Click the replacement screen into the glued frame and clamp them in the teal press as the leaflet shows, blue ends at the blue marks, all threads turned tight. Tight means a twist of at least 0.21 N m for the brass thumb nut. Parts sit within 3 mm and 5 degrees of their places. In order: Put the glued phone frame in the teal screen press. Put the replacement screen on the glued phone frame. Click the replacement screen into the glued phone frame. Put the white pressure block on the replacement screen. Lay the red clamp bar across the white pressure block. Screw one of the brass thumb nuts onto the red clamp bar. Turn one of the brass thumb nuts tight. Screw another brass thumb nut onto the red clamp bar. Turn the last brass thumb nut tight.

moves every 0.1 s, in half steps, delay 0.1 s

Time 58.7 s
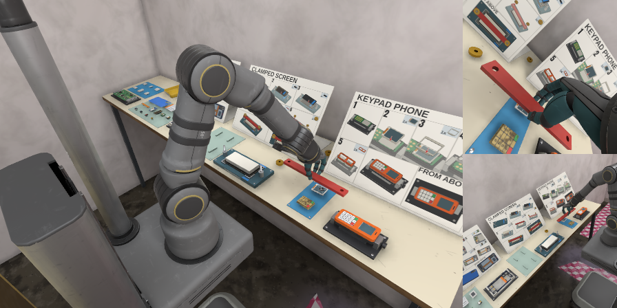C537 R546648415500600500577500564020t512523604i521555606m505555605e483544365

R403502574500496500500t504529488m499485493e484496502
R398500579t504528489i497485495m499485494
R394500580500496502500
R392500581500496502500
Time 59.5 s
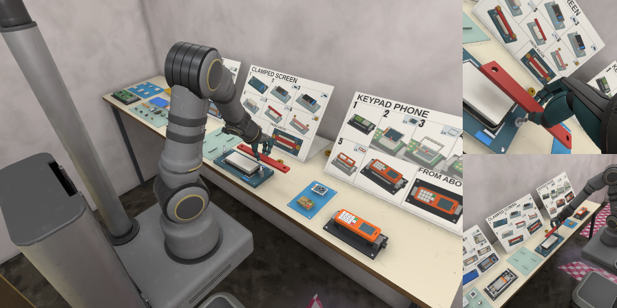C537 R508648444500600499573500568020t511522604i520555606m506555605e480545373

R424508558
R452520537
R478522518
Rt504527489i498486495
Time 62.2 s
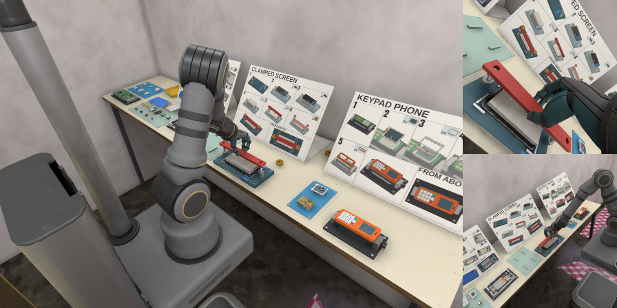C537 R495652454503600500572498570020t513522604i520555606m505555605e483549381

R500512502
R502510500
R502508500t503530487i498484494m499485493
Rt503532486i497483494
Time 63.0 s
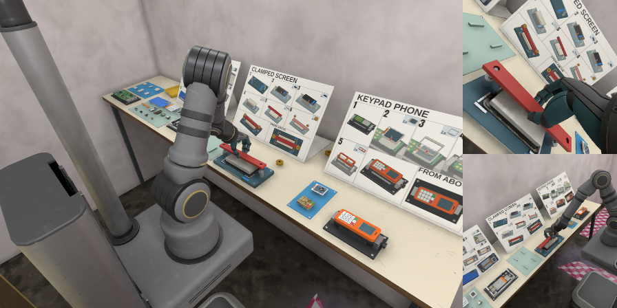C537 R495655455504600500571497570020t512522604i519555605m506555605e484550382

R502504500
R502512500t503531487i496484494m498486494
R500518500t502530488
R500520500
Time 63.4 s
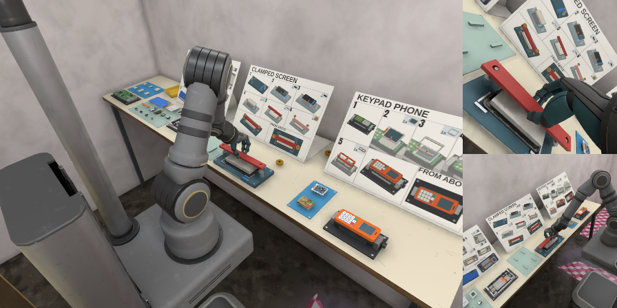C537 R495656455504600500571497570020t513522604i520554605m506555605e485551384

R502518500t503529488i498485494
R502514500
R502508500
Rt503531487i499484494
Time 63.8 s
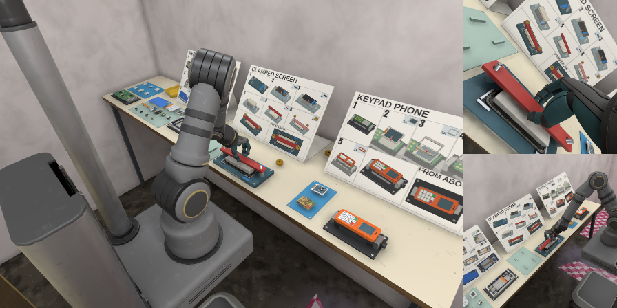C537 R495660455504600500571497570020t513522604i519555605m506555605e486553386

hold
hold
R501496498500500502500
R501494498502502501500
R501494498502502501500
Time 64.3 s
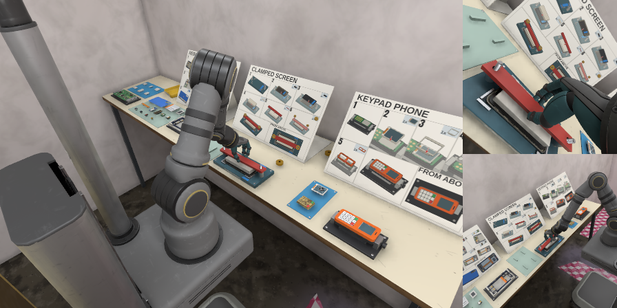C537 R495660455503600501571497570020t513522604i521554605m506555605e486552385

R503496497502502501500
Rt503530488
hold
R502500500
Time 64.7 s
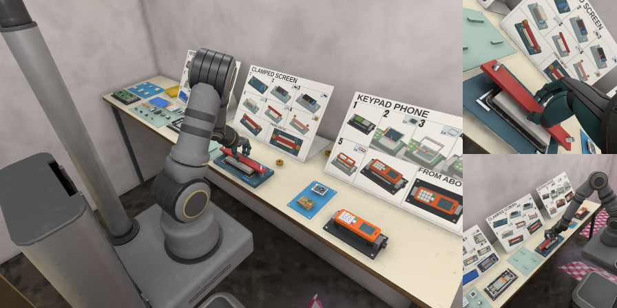C537 R495659454503600502572497569020t513522604i521554605m506555605e486552385

R500502500
R500502500
R500502500
hold
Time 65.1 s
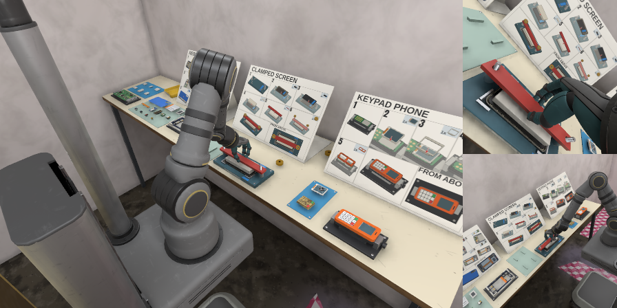C537 R495660455503600502572497569020t513522604i521554605m506555605e486552385

hold
hold
R502496500
R502492500
R502492500498502499500
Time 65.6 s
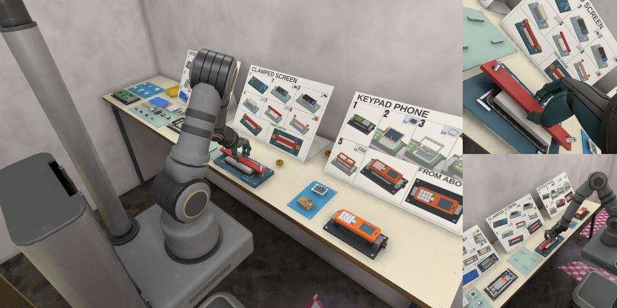C537 R495660455503600502572497569020t513522604i521554605m506555605e486552385

R504496499498504499500
hold
hold
R500500500
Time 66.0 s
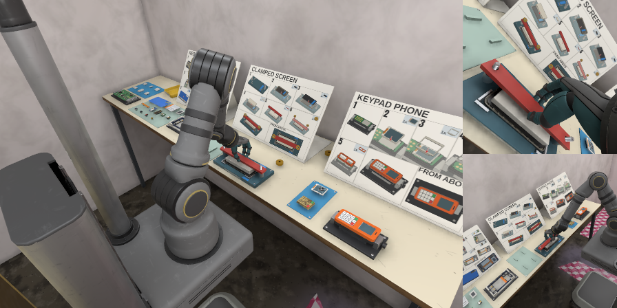C537 R495659455503600501574497568020t513522604i521554605m506555605e486552385

R500502500500498500500
hold
R501502498
hold
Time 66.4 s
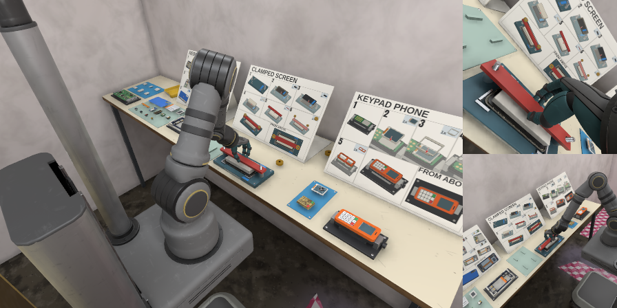C537 R495660455503600501573497568020t513522604i521554605m506555605e486553386

hold
R500498500
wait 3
R502494500
R502492500500500498500
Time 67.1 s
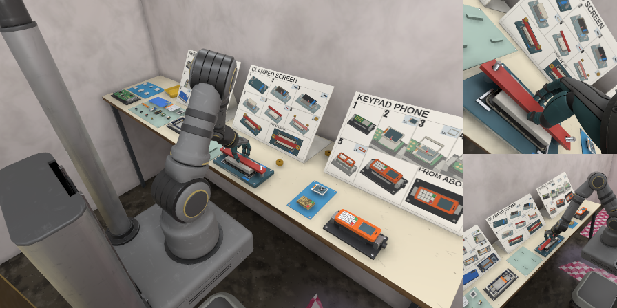C537 R495660455503600501573497568020t513522604i521554605m506555605e486553386

R502494500498502499500
R502498500498504499500
hold
R502498500
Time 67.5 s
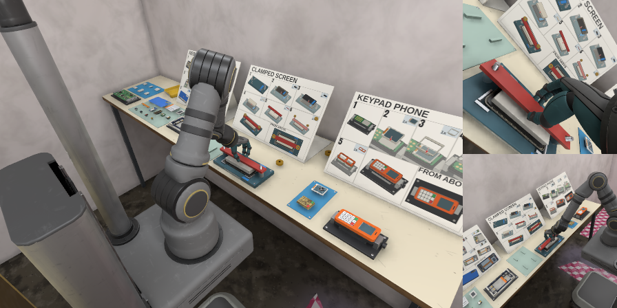C537 R495659455504600499574497567020t513522604i521554605m506555605e486553386

R502500500t504529488i496485495
hold
R502502500500498500500
hold
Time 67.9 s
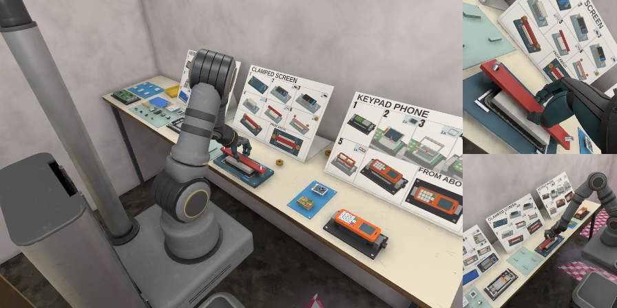C537 R495659455504600499574497567020t512522604i519554605m506555605e486553386

hold
hold
R500496500498500499500
R498494500
R498494500496502499500
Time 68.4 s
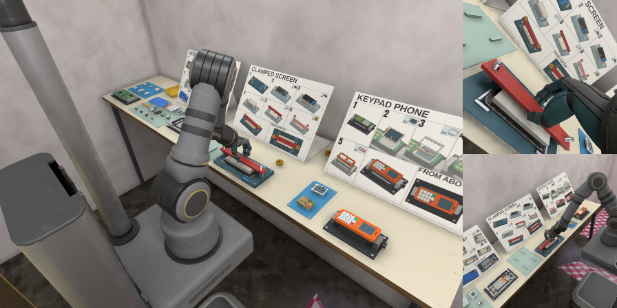C537 R495659455505600498573497568020t512522604i519554605m506555605e486553386

R498498500496502499500
R500500500496502499500
hold
hold
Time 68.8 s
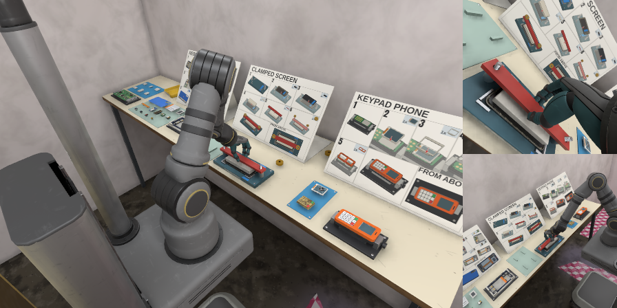C537 R495659455505600496574499567020t512522604i519554605m506555605e486553387

R502500500
R502502500
hold
hold
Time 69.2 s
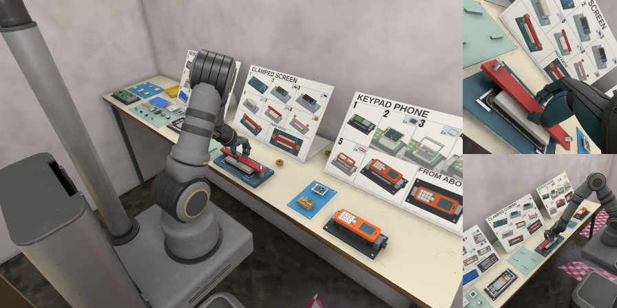C537 R495660455505600496574499567020t512522604i519554605m506555605e486553387

hold
R502500500t502516496i500492498m499493497
Rt499500500i500499500m500499500
Rt500499500i500501500m500501500
Rt500499500i499502500m500502500
Rt500499500i499502500m500502500
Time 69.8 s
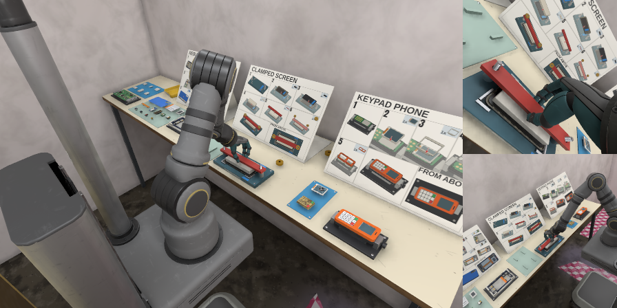C537 R495660455506600496574499567024t512519605i519556606m506556606e486553387

Rt500498500i500503500m500503500
Rt501493500i500508500m500508500
Rt501490500i501511500m500511500
Rt500493500
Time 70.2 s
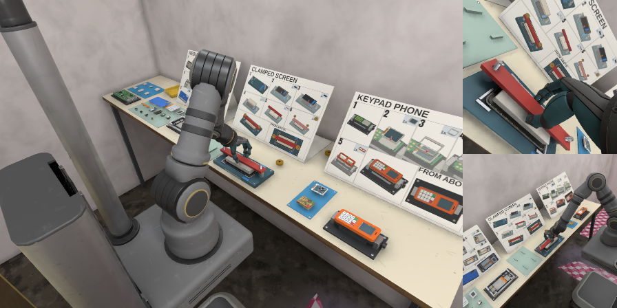C537 R495660455506600496574499567038t513513605i519564606m506564606e486553387

hold
Rt500499500
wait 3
R504500501
R507500504
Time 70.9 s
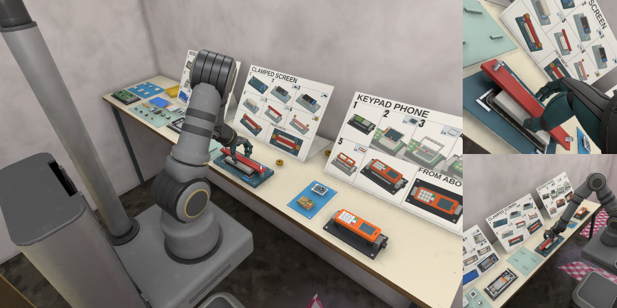C537 R495660455506600496574499567046t513510605i520568606m506569606e486553387

R508500506
R508500506
hold
R505500503
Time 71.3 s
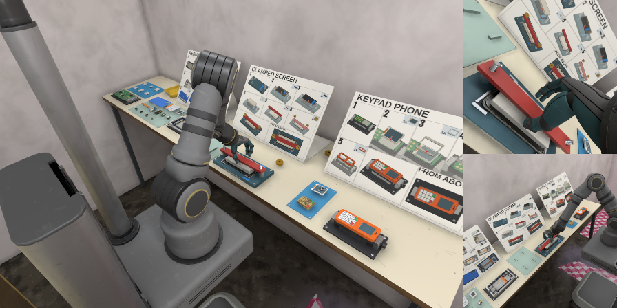C537 R496660456505600496574499567046t513510605i520568606m506569606e487554388

R504500501
R504500501
hold
R502500501
hold
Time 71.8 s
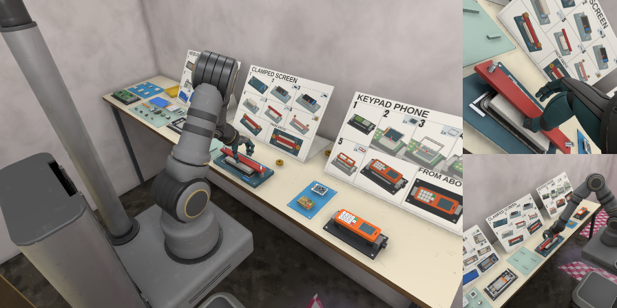C537 R497660456505600496574499567046t513509605i520568606m506569606e487554388

hold
R501498498
R499498496t500501500
R497498495
R497498495
hold
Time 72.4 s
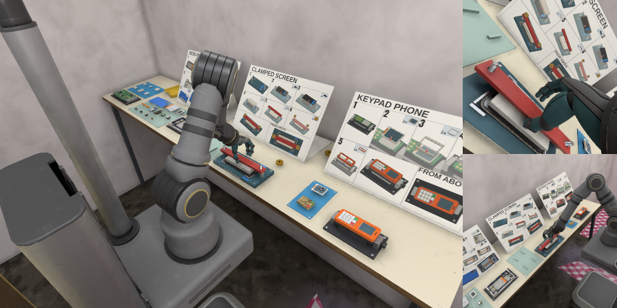C537 R496660456506600496574499567046t513510605i520568606m506569606e487554388

R500498498
hold
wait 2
R504500501
R505500503
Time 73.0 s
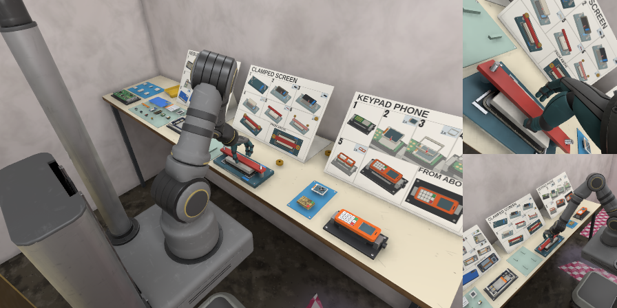C537 R496660456506600496574499567046t513510605i520568606m506569606e486554388

R507500504
R505500505
R505500503
R504500501
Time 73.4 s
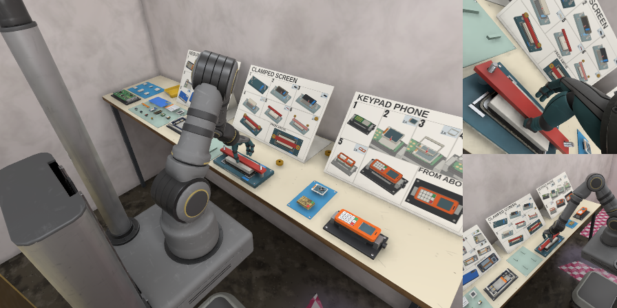C537 R497660457505600496574499567046t513510605i520568606m506569606e487554388

R504500501
R504500501
R505500503
hold
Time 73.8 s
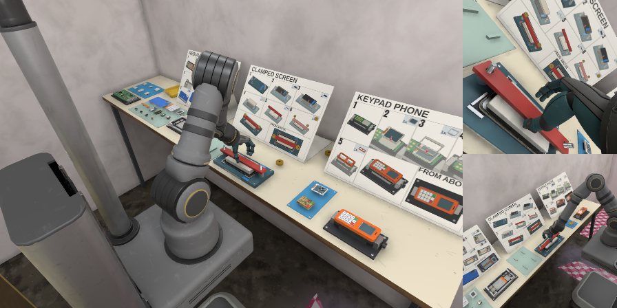C537 R497660457505600496574499567047t513509605i520568606m506569606e487555388

hold
Rt500503500
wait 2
R499488496t501504500
R496472493
R504444491t500505500
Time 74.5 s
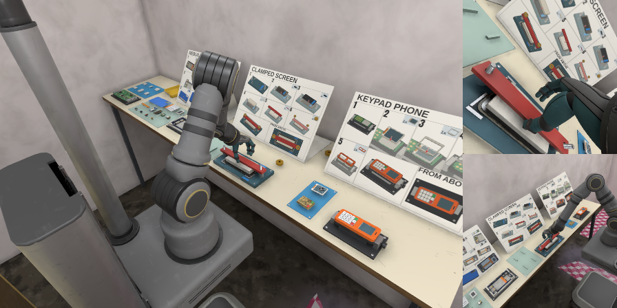C537 R497659457506600496574499567047t513509605i520568606m506569606e486553387

R520428491t500502500
R562440484500504502500t500499500e493474448
R604466478503508503500e514488459
R633488473503512503500
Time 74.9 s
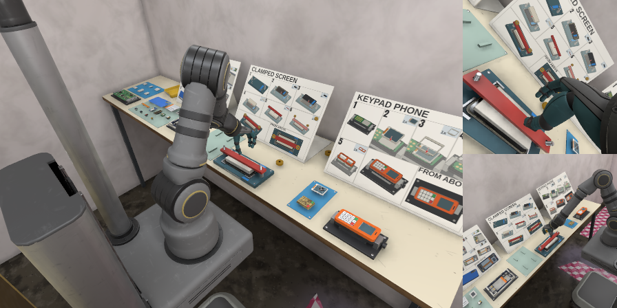C537 R503648454505600496575499566044t513512605i520568606m506569606e484548378

R639496471503512503500t500499500
R639500471503510503500
R639502471503510503500
R640502473503510503500
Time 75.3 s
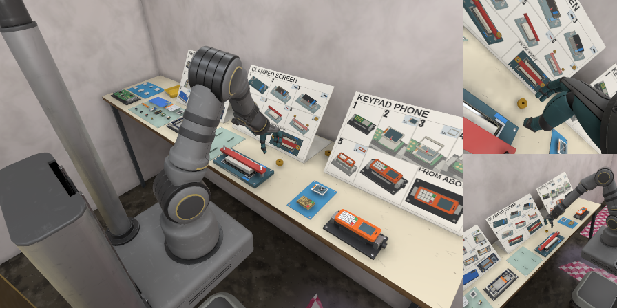C537 R528647449502600498579500561045t513511605i520568606m506569606e492550375

R635504478502510501500
R627510495502510501500
R614516512502508501500e569554505
R598524529e567564514
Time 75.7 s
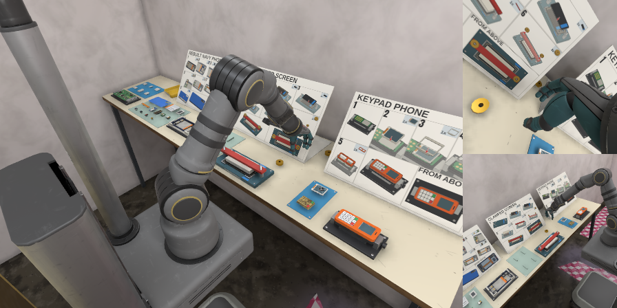C537 R553649446500600499583500556045t513511605i520568606m506569606e503558374

R580528540502502500500e557568523
R566530547e545568532
R554530552e537568534
R544526545
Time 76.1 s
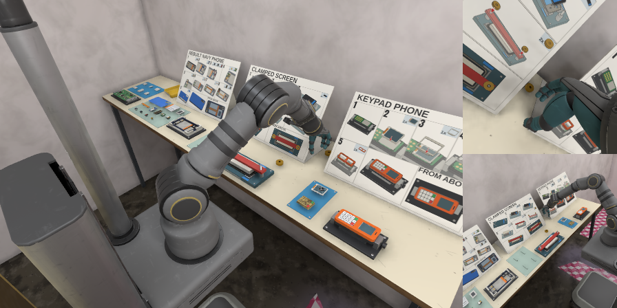C537 R568654453499600499584501554045t513511605i520568606m506569606e513571379

R532520535
R517510520
hold
hold
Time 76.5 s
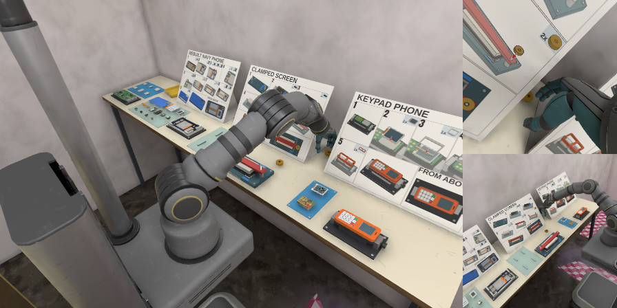C537 R573658459500600499584501554045t513511605i520568606m506569606e516577382

hold
hold
hold
R498500500
hold
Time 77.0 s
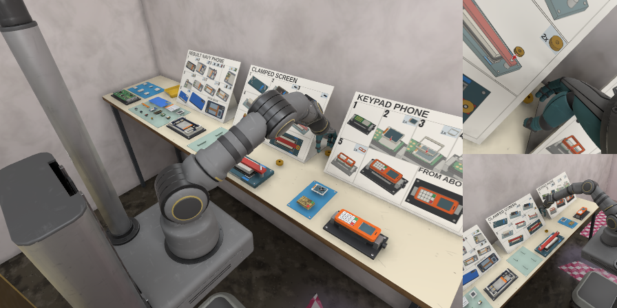C537 R573658459500600500584500554045t513511605i520568606m506569606e516577382

R498498500
hold
R500498500
hold
